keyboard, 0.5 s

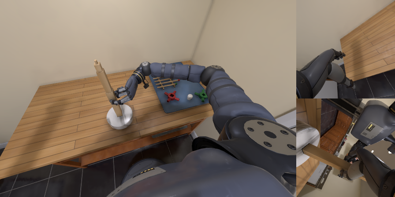R -160 360 286, -93 20 -29, 29 -3 -96, 26, tips 15 26 125, 21 67 126, 4 67 126, -10 40 66, -21 39 60. L -519 272 48, 0 100 0, 42 0 -91, 96, tips 15 12 123, 21 -106 124, 4 -106 125, -13 -107 122, -28 -104 102. Base. Camera 546, 0 78 62, 100 0 0

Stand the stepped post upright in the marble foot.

R> a1 f14 s1 x15
